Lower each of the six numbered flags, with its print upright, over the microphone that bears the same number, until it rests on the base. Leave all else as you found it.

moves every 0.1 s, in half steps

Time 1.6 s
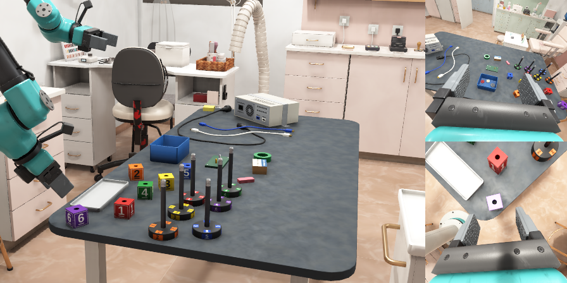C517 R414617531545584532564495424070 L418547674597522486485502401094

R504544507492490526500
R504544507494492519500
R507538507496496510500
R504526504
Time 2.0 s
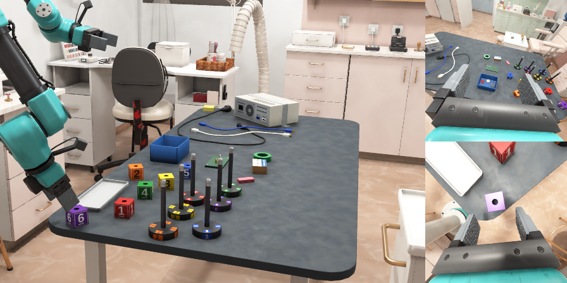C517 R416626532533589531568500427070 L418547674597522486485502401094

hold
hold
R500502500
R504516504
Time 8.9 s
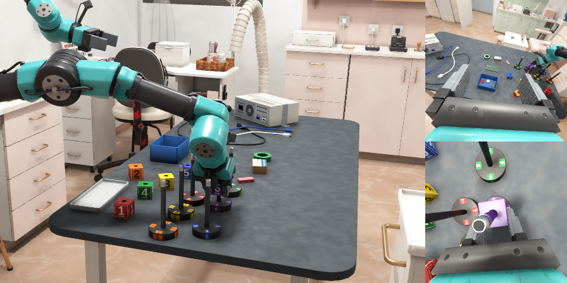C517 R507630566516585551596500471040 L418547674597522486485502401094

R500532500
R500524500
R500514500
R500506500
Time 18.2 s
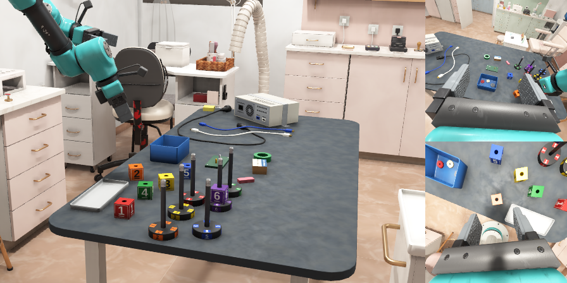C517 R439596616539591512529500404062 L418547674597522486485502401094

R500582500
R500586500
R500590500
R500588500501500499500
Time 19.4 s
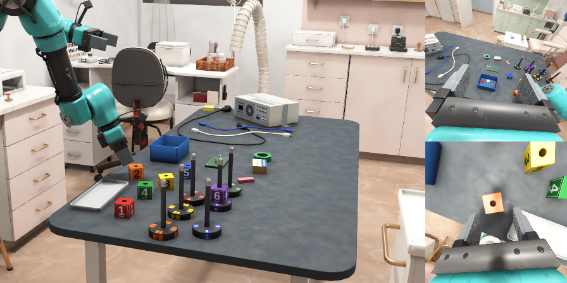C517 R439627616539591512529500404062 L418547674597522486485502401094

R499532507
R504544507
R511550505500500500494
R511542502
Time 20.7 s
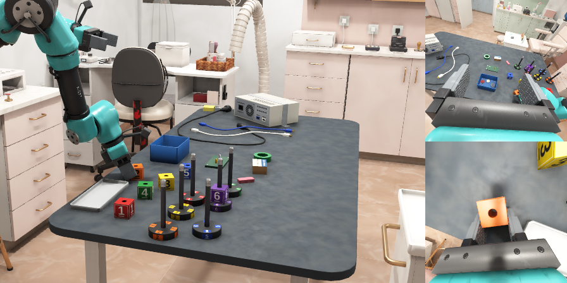C517 R440639618539592512529500404040 L418547674597522486485502401094

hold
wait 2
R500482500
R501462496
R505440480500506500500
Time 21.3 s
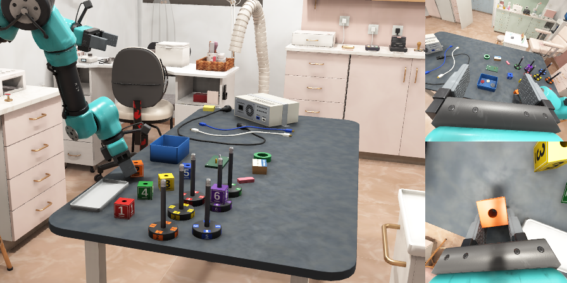C517 R441635617539591512529500404040 L418547674597522486485502401094

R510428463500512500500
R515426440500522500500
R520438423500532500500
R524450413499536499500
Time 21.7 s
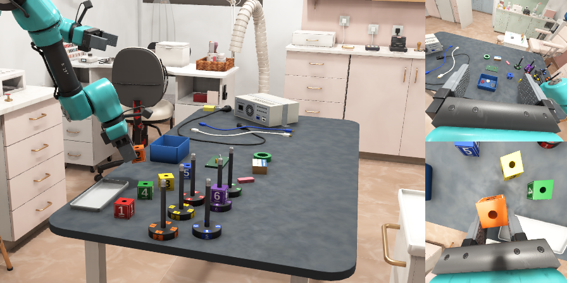C517 R444620605540591506514501401039 L418547674597522486485502401094

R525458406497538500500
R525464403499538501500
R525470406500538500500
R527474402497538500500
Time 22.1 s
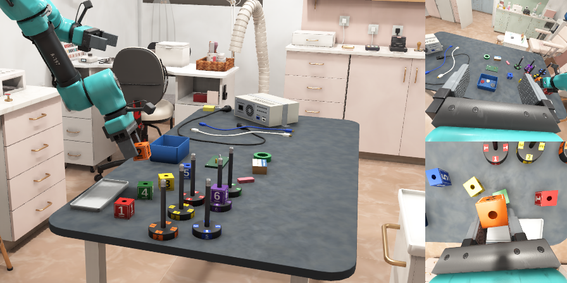C517 R450612585540591495485501401039 L418547674597522486485502401094

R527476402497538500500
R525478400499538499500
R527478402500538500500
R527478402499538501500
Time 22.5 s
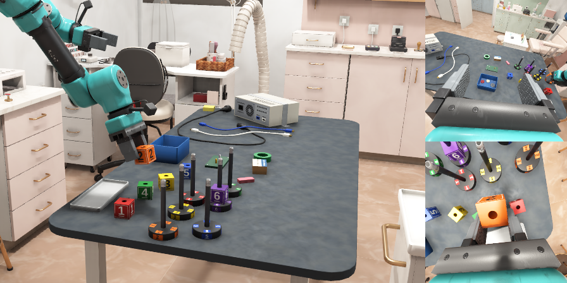C517 R455607563537591484458501409039 L418547674597522486485502401094

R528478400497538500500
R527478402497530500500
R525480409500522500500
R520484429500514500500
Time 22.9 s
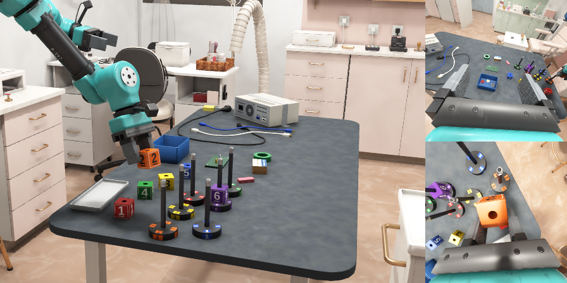C517 R461602542532592476439500421039 L418547674597522486485502401094

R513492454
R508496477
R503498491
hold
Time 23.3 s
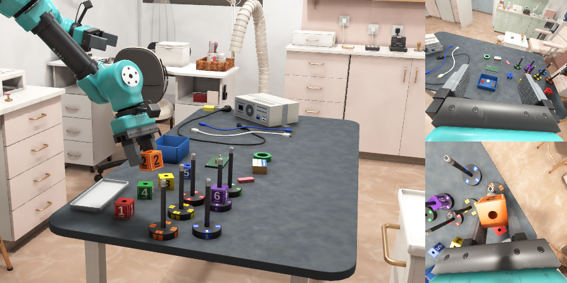C517 R463601536532591475437500422039 L418547674597522486485502401094

hold
R517504488506500508500
R535506478513500518500
R536508479515500519500
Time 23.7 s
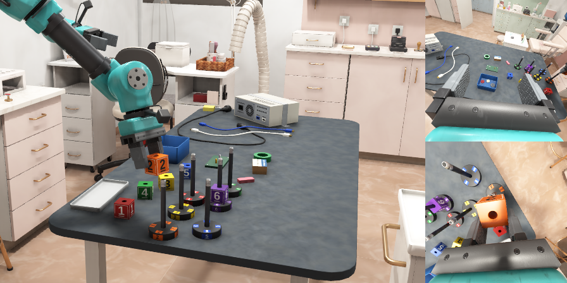C517 R468602533524595481437500422039 L418547674597522486485502401094

R528508485512500517500
R517510491507500510500
R506510497
R500512500
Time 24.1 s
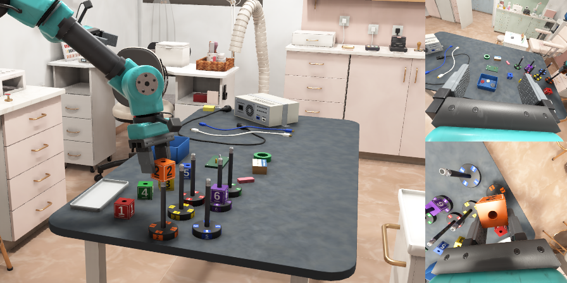C517 R471604531518597485437500422039 L418547674597522486485502401094

R500514500
R500510500
hold
hold
hold
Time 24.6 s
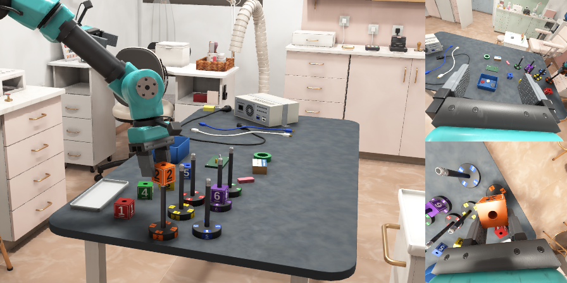C517 R471606531518597485437500422039 L418547674597522486485502401094

R500492500
R500484500
R500476500
R500476500
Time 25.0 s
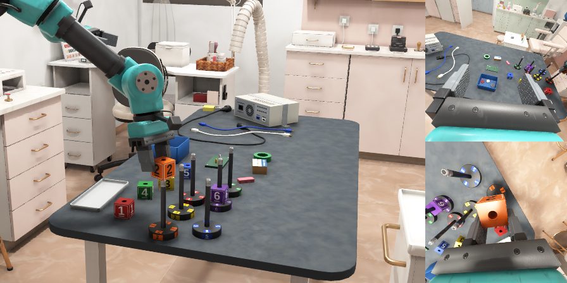C517 R471602531519597485437500422039 L418547674597522486485502401094

R500484500
hold
R500500500
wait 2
R494498495
R488498489
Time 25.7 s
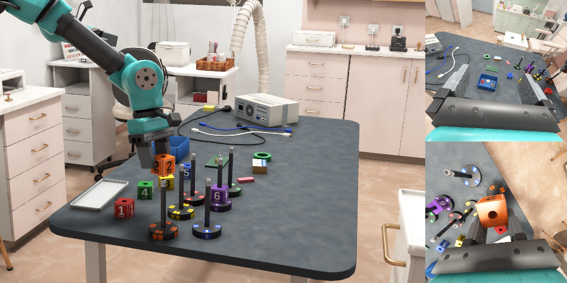C517 R470601531518597485437500422039 L418547674597522486485502401094

R485500486
R488502489
R494500492
hold
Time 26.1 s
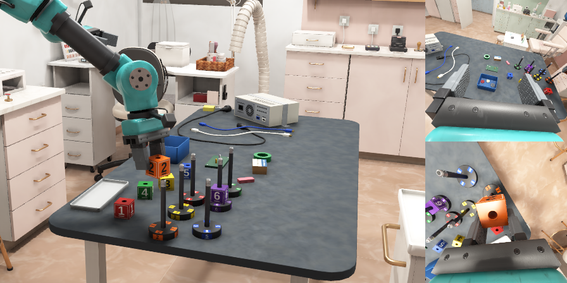C517 R468601528518597485437500422039 L418547674597522486485502401094

hold
hold
R507504507
R515506514
R515510514
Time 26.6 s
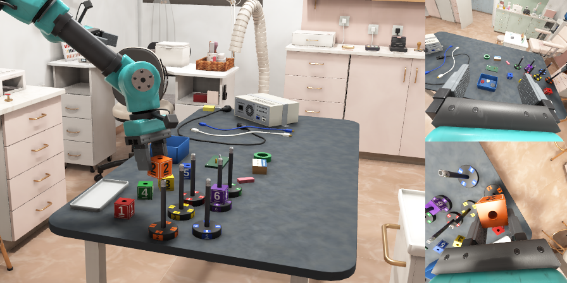C517 R469601529518597485437500422039 L418547674597522486485502401094

R510510510
R506512505
R501512501
R500514500
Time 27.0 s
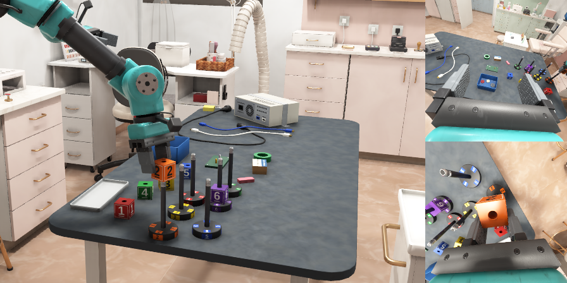C517 R471604531518597485437500422039 L418547674597522486485502401094

R500514500
hold
hold
hold
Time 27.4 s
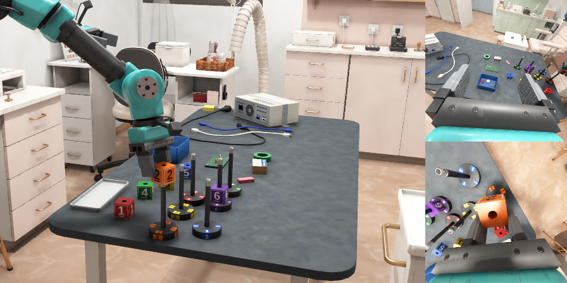C517 R471606531518597485437500422039 L418547674597522486485502401094

R500492500
R500484500
R500478500
R500476500
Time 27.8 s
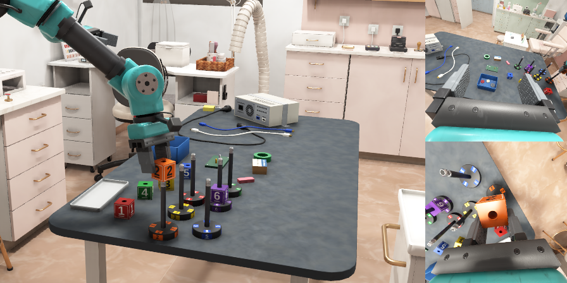C517 R471603531518597485437500422039 L418547674597522486485502401094

R500484500
hold
hold
R494498495
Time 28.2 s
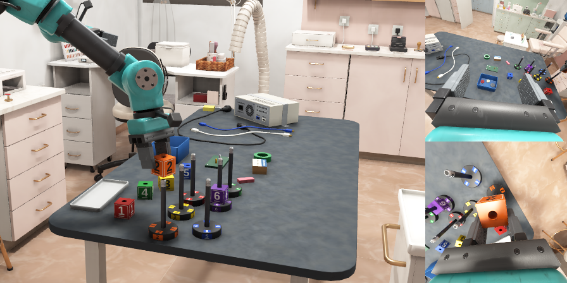C517 R471601531518597485437500422039 L418547674597522486485502401094

R490498490
R486498489
R487500491
R493500493
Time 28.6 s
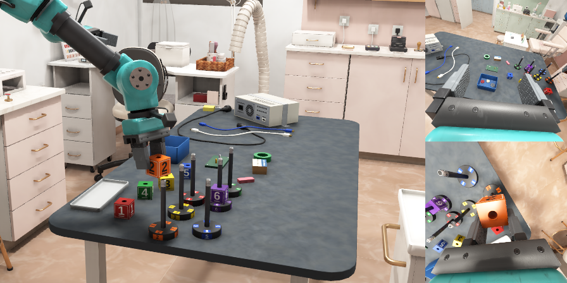C517 R468600528519597485437500422039 L418547674597522486485502401094

R497502497
hold
R500500500
R501500501
R507502507
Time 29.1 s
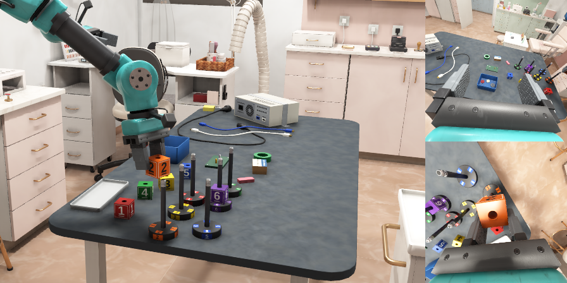C517 R468601528518597485437500422039 L418547674597522486485502401094

R514506511
R514510511
R510512510
R506512505
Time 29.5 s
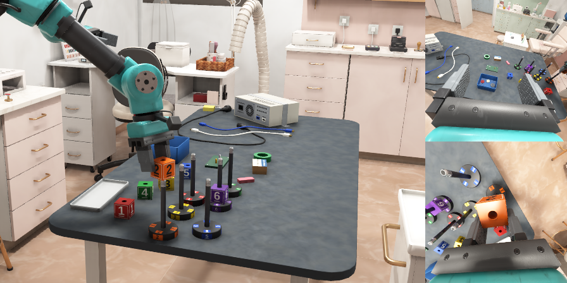C517 R471603531518597485437500422039 L418547674597522486485502401094

R503512503
R500514500
R500514500
hold
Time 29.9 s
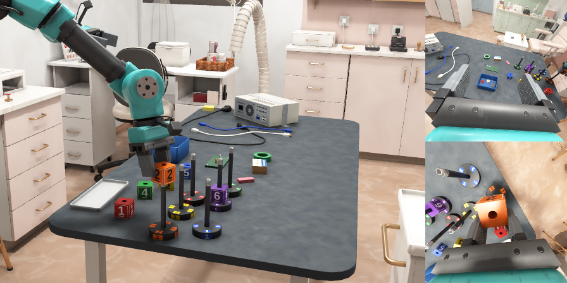C517 R471606531518597485437500422039 L418547674597522486485502401094

R500502500
hold
hold
R500492500
R500482500
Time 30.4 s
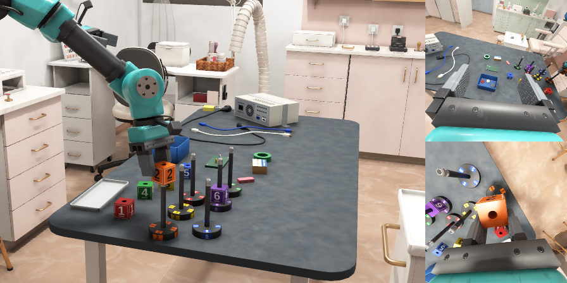C517 R471605531518597485437500422039 L418547674597522486485502401094

R500476500
R500476500
R500486500
hold
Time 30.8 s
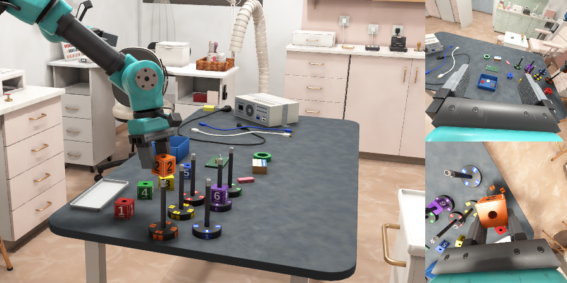C517 R471601531518597485437500422039 L418547674597522486485502401094

R500500500
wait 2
R494498495
R488498489
R487498485
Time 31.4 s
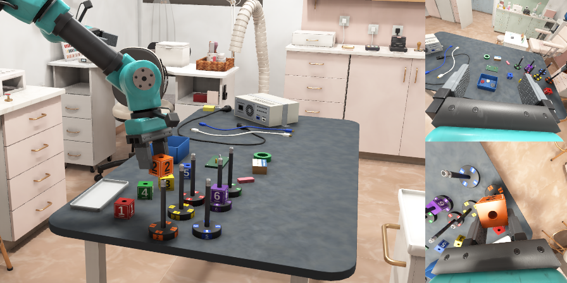C517 R469600529518597485437500422039 L418547674597522486485502401094

R488500486
hold
hold
hold
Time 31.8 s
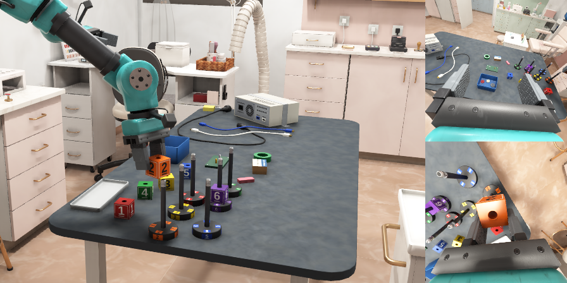C517 R468600528518597485437500422039 L418547674597522486485502401094

R507504507
R512506514
R512510514
R510512510
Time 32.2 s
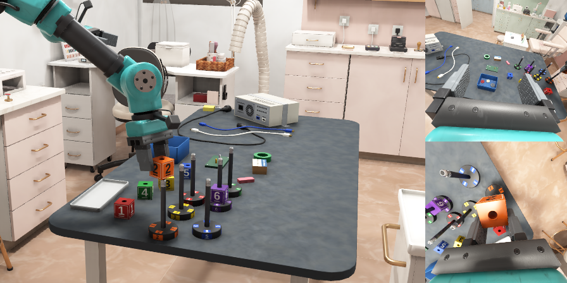C517 R470602530518597485437500422039 L418547674597522486485502401094

R506514505
R503512503
R500512500
R500512500
